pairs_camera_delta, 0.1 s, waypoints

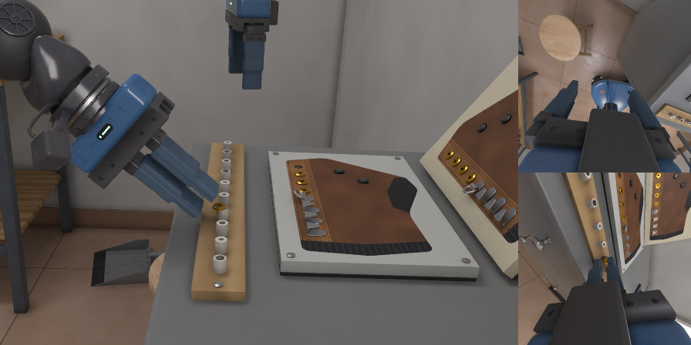R -60 22 583, 73 63 25, 68 -67 -29, 13. L -24 -158 944, -5 92 38, 24 38 -89, 94. Base. Camera 266, 5 -92 -38

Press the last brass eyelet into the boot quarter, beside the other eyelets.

R: position x=+5 y=+1 z=+0 rotation rx=-0.1 ry=+0.0 rz=+0.0 | L: position x=+0 y=+0 z=+0 | base forward=+0 left=+0 turn_left=+0.0
